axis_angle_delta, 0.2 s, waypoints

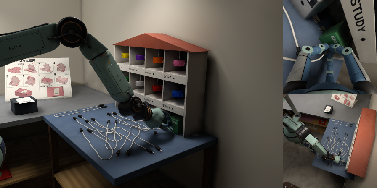R 721 -197 43, 86 3 -51, 28 -86 43, 4, tips 0 -13 145, 4 2 145, -12 6 145. Base. Camera -17 -975 454, 58 78 -24, 80 -59 1

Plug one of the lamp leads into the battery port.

position: 0.4 -0.2 -0.2; rotation: -0.05 -0.12 0.99 3.2; gripper: 0.0; thumb: -0.1 0.9 -0.4; index: -0.3 -0.2 -0.1; middle: 1.1 -0.9 -0.7
base: 0.0 0.0 0.0
